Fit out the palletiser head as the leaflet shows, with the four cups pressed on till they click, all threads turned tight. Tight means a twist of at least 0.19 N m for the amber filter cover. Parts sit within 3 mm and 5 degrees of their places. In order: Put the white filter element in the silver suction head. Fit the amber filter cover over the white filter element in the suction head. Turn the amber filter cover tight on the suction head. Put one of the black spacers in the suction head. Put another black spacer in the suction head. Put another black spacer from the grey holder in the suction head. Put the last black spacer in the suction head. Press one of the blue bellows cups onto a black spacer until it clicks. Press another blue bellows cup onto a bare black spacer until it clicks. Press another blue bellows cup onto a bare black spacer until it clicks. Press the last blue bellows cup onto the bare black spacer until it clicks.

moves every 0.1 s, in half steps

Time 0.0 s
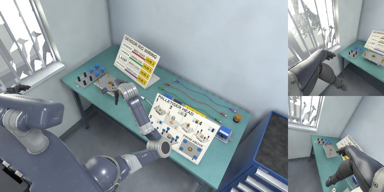C549 R470701424475596516482479596096t515488623i521606624m504606625r487607622l472604602e528710348 L351707422544582537543517411096t515512623i521394624m504394625r487393622l472396602e327731332

R501498496 L501498496
Lm500502500
Li498500500m500519499r500511501l500502501
R500500498 L500500498i496500500m500544485r500542494l502524507
Li495500500m502556462r502564467l506554496
Lm502543456r503553448l507562468
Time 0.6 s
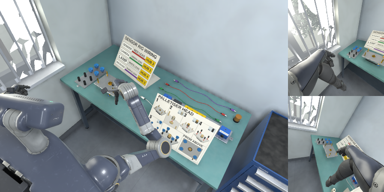C549 R470701424475596516482480596096t515488623i521606624m504606625r487607622l472604602e528710348 L351708422544582537543516411077t515512623i517395624m505446601r488448605l475435606e327731332

Li498500500m502520467r502525452l504540454
hold
Lm500501493l501500485
Lm500500495r500500498l501500497
Rm500498500 Lr500500499l501500498
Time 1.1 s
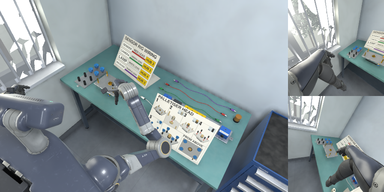C549 R470701424475596516482480596096t515488623i521606624m504606625r487607622l472604602e528710348 L351708422544582537543516411072t515512623i516395624m506457575r490460567l479461563e327731332

Ri498500500m500481499r500489501l500498501
Ri496500500m500456485r500458494l502476507 Ll500500498
Ri495500500m502444462r502436467l506446496 Ll500500498
Ri496500500m502457456r503447447l507438468
Rm502480467r502475452l504460454
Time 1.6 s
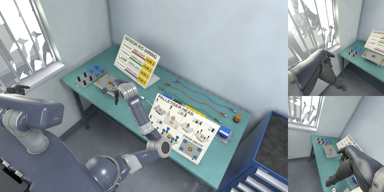C549 R470701424475596516482480596073t515488623i516605624m506546586r490540582l478542588e528710348 L351708422544582537543516411072t515512623i516395624m506457574r490460566l478461560e327731332

Rl502486464
Rm500498493
Rt500501500i500497501m500500495r500500498l501501493 Lt500499500i500501500
R509502505504506501500t500509501i500486501 L500512498499496492500t500491501i499509501
R522508519508518501500t500512501i500484501 L500532500499492480500t500489501i499511501
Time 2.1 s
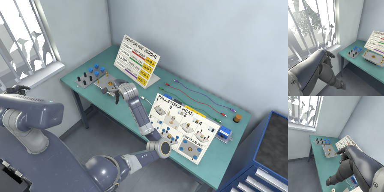C549 R471701425476595518486478596062t515493624i515596626m506543574r490540567l479539560e528710348 L351710423547580537546514412064t515507624i515400625m506457574r490460566l478461560e328732331

R538510534514532504500t500515501i500486500 L511554506497486465500t500485501i500516501
R554510544522546505500t500513500i500488500 L526576516495482449500t500487500i500514500
R560508545527552508500t500513500i500494500 L541582524494482443500t500487500i500513500e621578505
R558498530529552512500t500506500i500494500 L558562532495486449500t500497500i500502500e605558515
R552490515526550516500t500505500i500496500 L569544540496490455500t500486499i501513499m500500499r500500498l501500498
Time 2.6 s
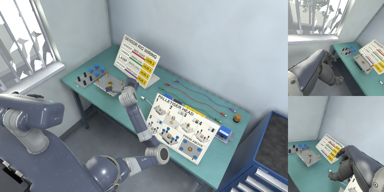C549 R486702437482586547530459586038t515510624i516582625m506543574r490540567l479539559e526719343 L363727430573553543558485420040t515491624i515417625m506457574r490460566l478461560e355752333

R550486507524550519500t499500500i500499500 L575532545498492459500t500496500i500503500m500500501r501500500l501500499
R550484487520554527500t500510499i500490499m500500499r500500498l500500499 L581512556499492465500t500496500
R551482467515556536500t500502500i500499500m500500501r500500499l500499500e484526496 L590494565500494472500t500501500m500500501r500500501e556520560
R541488463510548532500t500507500i500492500m501500500e488514500 L577490555499496482500e587518583
R526496469503532521500t500498501i500504501m500500501r500500501l500500501e492508503 L546490535497496495500e629508607
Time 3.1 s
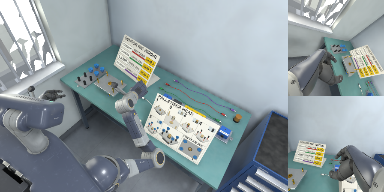C549 R499698433488574566575463555028t515516624i515575625m506543574r490540566l478539559e522727342 L384728446582532547556469423032t515486624i515421625m506457575r490460566l479461559e379760350

R515504478498518514500t500499500e495504503 L523488521495496503500
R513506480496514512500e498502502 L516488518495496505500
R511504479496514512500 L514488516497496508500
R511502479496514512500 L514488516497496508500
R511504479496514512500 L516488518495496505500
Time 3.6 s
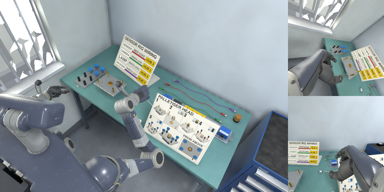C549 R503700427489574566586474544032t515514624i515579626m506543574r490540566l478539560e521728343 L389725452578539549561469427032t515486624i515421625m506457575r490460566l479461559e399758369

R513504480498516512500 L515490520495496505500
R513506480498516512500 L515490520495496507500
R517518468490520517500 L490498515488488527500
R524536455481526524500 L453510508477474551500
R522538455481526524500 L432512499474468559500
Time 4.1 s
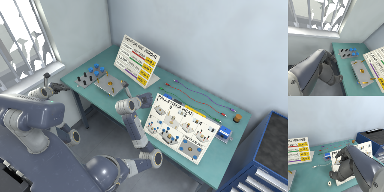C549 R509706419488579561596493527032t515514624i515579626m506543574r490540566l478539560e519729343 L384726456557564552577479440032t515486624i515421625m506457575r490460566l479461559e405753380

R513530465484518516500 L430506494478470556500
R505516480489508507500 L443502492486476544500
L460496494494482529500
R501500496 L478496497500490516500
R500500498500500500500 L492498499501496506500
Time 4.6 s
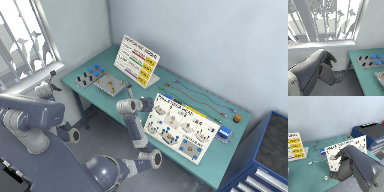C549 R510709415488582556598499522032t515514624i515579626m506543574r490540566l478539560e518730343 L371727455526581552590500456032t515486624i515421625m506457575r490460566l479461559e404752383

hold
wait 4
R499496496 L499498496
hold
hold
hold
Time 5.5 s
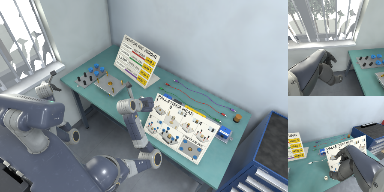C549 R510709415488582556598500522032t515514624i515579626m506543574r490540566l478539560e518730343 L371727455526581553590500456032t515486624i515421625m506457575r490460566l479461559e404752383

B501498500
B505492501
B509484502
B514475503
B518467503
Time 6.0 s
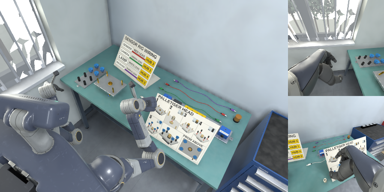C549 R516709416488582556597499522032t515514624i515579626m506543574r490540566l478539560e526730343 L377727455526581553590500456032t515486624i515421625m506457575r490460566l479461559e411752382

B522461504
L503498496 B525456505
B528451505
B531447505
B532444506
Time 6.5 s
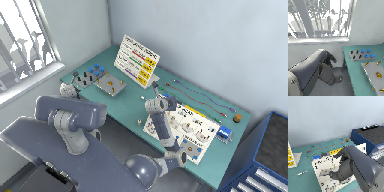C549 R544709417487582556597499524032t515514624i515579626m506543574r490540566l478539560e554730345 L404727454525581553591500458032t515486624i515421625m506457575r490460566l479461559e439752382

B533442507
B534441506
B533441506
B532443506
B531446506
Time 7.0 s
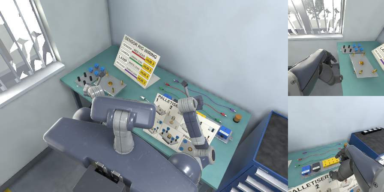C549 R579709420485582556596500526032t515514624i515579626m506543574r490540566l478539560e591730349 L439727454523581554592500460032t515486624i515421625m506457575r490460566l479461559e475752383

B529450505
B525455505
B522461504
B519467503
B515474503
